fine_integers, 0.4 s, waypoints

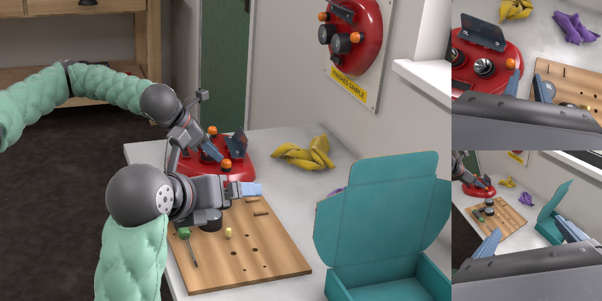R 653 8 1091, 44 79 -43, 87 -26 42, 110. L 578 506 896, 61 30 -73, 44 -90 -1, 28. Camera 741 -808 1608, -9 88 -47, 99 12 4
65349,780,109101,-17339,-16889,-14671,11000,57770,50587,89582,-27033,-6199,-10614,2840

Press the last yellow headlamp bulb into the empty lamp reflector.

65318,780,109107,-17334,-16888,-14672,11000,61912,36398,89111,-28440,-2783,-11160,2840
